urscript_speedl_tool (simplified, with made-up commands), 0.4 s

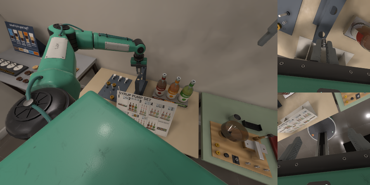R 351 120 206, 0 100 0, 82 0 -58, 110. L 1 539 576, 1 100 0, 100 -1 -8, 12. Base. Head 35 54. Camera 830, 0 82 58, 100 0 0

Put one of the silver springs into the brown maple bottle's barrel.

right: speedl(in_tool([0.000, 0.001, 0.000, 0.00, 0.00, 0.00]), a=5)
right: rq_move(0)
left: speedl(in_tool([0.000, 0.252, -0.081, 0.00, 0.00, 0.00]), a=5)
left: rq_move(254)
set_base([0.000, 0.000, 0.000])
set_head([0.00, 0.00])
